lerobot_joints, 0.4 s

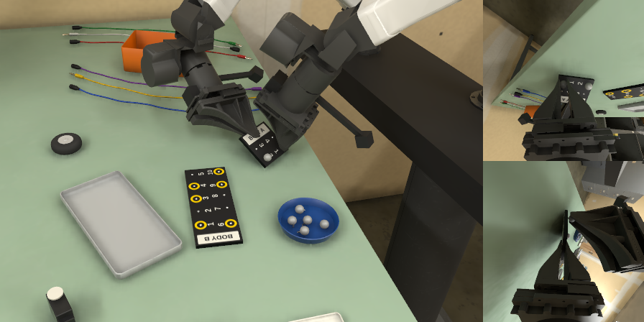R joints 12 53 74 50 30 -6, 448 -67 34, -16 86 -49, -25 45 86, 5. L joints 41 33 95 23 80 -3, 398 -31 24, 25 -44 -86, 74 66 -12, 13. Camera 776 644 563, -32 -73 -60, -93 38 3
{"right_j1.pos": 12.2, "right_j2.pos": 53.4, "right_j3.pos": 73.6, "right_j4.pos": 50.2, "right_j5.pos": 29.6, "right_j6.pos": -6.0, "right_grip.pos": 7, "left_j1.pos": 41.2, "left_j2.pos": 32.9, "left_j3.pos": 95.4, "left_j4.pos": 22.7, "left_j5.pos": 80.2, "left_j6.pos": -3.0, "left_grip.pos": 17}

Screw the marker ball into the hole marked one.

{"right_j1.pos": 12.2, "right_j2.pos": 53.4, "right_j3.pos": 73.6, "right_j4.pos": 50.2, "right_j5.pos": 29.5, "right_j6.pos": -6.0, "right_grip.pos": 0, "left_j1.pos": 45.4, "left_j2.pos": 30.2, "left_j3.pos": 100.6, "left_j4.pos": 19.6, "left_j5.pos": 82.5, "left_j6.pos": -47.8, "left_grip.pos": 15}
